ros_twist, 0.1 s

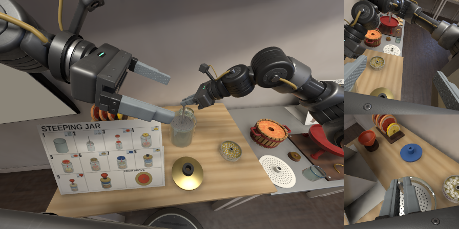R 525 -9 258, 25 72 -64, 94 -33 0, 8. L 311 39 449, 12 -89 -44, -99 -16 5, 110. Base. Head 5 45. Camera 131 8 579, 70 6 -71, 9 -100 0

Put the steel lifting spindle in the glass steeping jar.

right_twist: {linear: {x: 0.002, y: 0.006, z: -0.195}, angular: {x: 0.00, y: 0.00, z: 0.00}}
right_gripper: {position: 0.001}
left_twist: {linear: {x: 0.000, y: 0.000, z: 0.000}, angular: {x: 0.00, y: 0.00, z: 0.00}}
left_gripper: {position: 0.110}
cmd_vel: {linear: {x: 0.000, y: 0.000}, angular: {z: 0.00}}
head: {pan: 0.00, tilt: 0.00}
